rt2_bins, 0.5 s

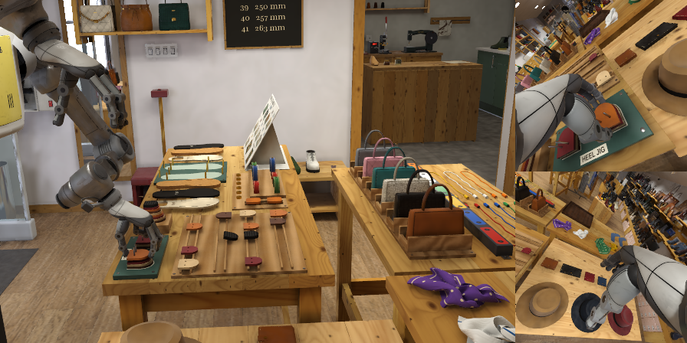R 528 -240 1337, 0 0 -100, 100 0 0, 104, tips 9 -10 133, 25 112 135, 7 113 135, -11 113 131. L 433 85 908, 0 0 -100, -96 -29 0, 50, tips 13 -16 134, 26 -83 136, 6 -82 136, -11 -46 60. Base. Camera 1045 -1108 1521, -22 93 -29, 97 22 -3

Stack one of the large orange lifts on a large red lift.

0 128 128 128 128 128 128 0 128 128 128 128 128 128 128 128 128 128 128 128 128 128 125 128 128 128 127 127 138 129 129 122 129 128 123 129 128 128 128 128 128 128
